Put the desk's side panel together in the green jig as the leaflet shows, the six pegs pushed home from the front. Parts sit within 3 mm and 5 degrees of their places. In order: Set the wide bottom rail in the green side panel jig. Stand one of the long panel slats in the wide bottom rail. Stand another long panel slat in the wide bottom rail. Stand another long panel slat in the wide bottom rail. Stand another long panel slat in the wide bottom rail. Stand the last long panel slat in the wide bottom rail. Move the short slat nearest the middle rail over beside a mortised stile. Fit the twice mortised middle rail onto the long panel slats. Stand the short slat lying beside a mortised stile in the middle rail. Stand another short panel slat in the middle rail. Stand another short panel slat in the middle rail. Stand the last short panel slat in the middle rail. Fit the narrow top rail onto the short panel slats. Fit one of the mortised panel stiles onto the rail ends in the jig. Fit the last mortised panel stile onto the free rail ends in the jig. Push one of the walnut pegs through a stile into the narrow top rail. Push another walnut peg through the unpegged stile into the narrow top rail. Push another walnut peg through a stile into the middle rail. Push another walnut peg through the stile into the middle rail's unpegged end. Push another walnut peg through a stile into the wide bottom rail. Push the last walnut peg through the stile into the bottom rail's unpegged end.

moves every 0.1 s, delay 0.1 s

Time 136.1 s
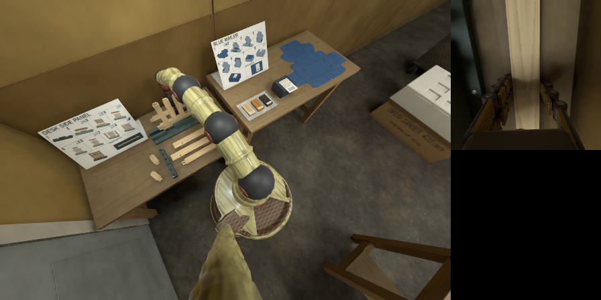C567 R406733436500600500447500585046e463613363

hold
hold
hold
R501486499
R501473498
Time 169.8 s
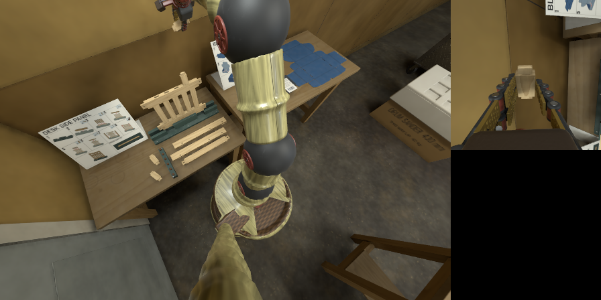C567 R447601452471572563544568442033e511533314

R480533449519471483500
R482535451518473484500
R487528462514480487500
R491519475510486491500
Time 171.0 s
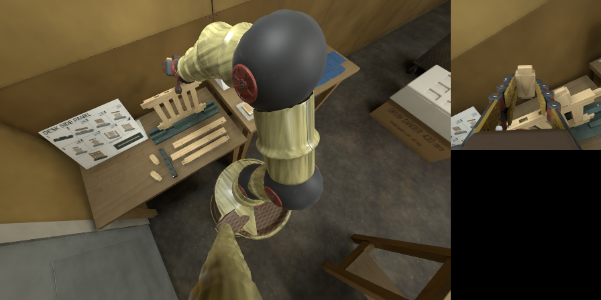C567 R432629413451550572587533536033e516533294

R505514493518490484500
R505516497512493489500
R504515499506497495500
R502510499
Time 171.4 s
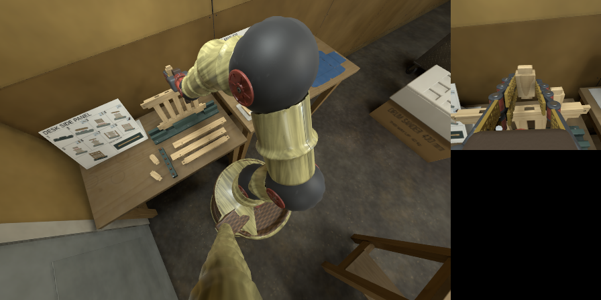C567 R433635409450542576584502554033e515535295

R502504499
R501500499500500500500
hold
hold
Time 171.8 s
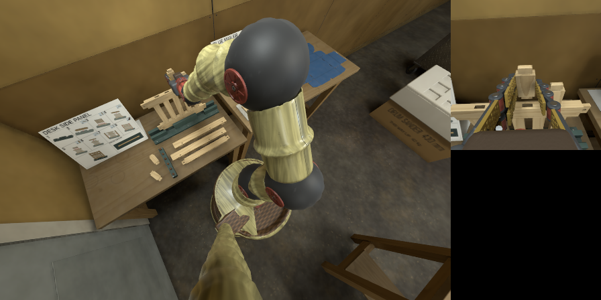C567 R434638409450541577584500554033e514536297

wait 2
R502498500
R503499501
R503499501
hold
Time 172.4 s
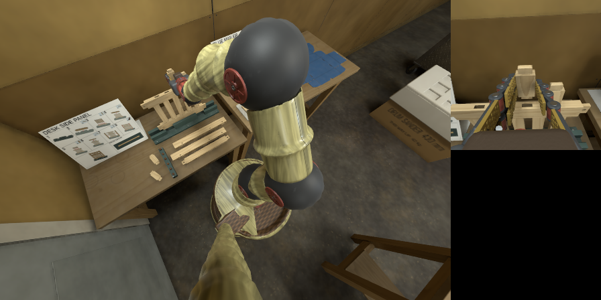C567 R434638409450541576584500555033e513536297

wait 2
R502500499
R502503499
R502505499
R501505500
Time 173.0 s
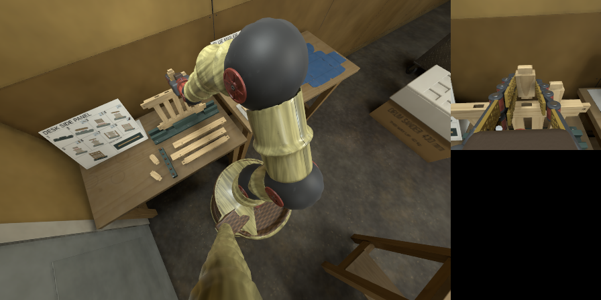C567 R434639409450541576584500555033e513536297

R501504500
R501504499
R502504499
R502504499500501500500
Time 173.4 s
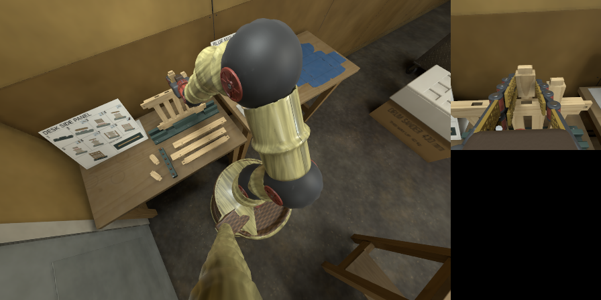C567 R434641409450541576584500555033e512537299

R502505500
R501505499
R501505499
R501503499
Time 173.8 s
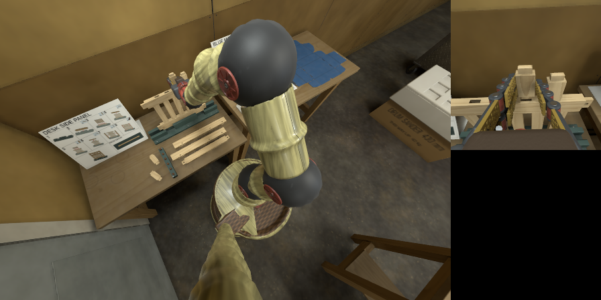C567 R434644409451541577584500554033e511538300

R501503500
R501504500
R502505500
R502505500
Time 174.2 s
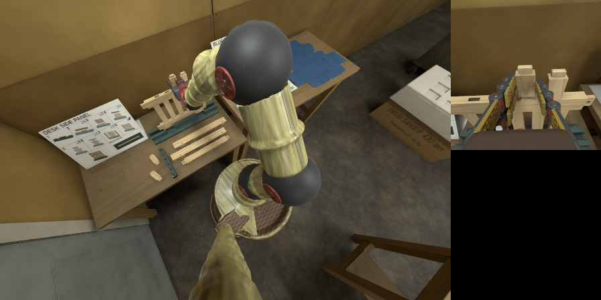C567 R434646409451541577584500554033e510539301

R502504500
R501504500
R501502500
hold
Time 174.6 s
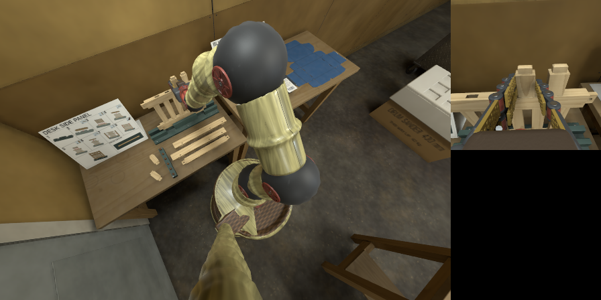C567 R434649409451541577584500554033e509540303

R502500499
R502499499
hold
hold
R502498500500500500510
